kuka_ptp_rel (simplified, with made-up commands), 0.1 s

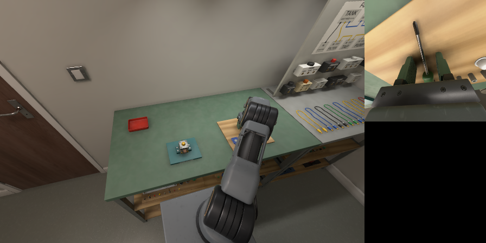R joints 42 61 63 0 56 -26, 495 -396 22, -1 1 -100, -28 -96 0, 44. Torso joints 567. Base. Head -15 47. Camera 17 146 715, 66 -18 -73, -26 -97 0

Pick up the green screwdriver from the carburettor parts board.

PTP_REL {A1 0.00, A2 -0.64, A3 0.20, A4 0.00, A5 0.43, A6 0.00}
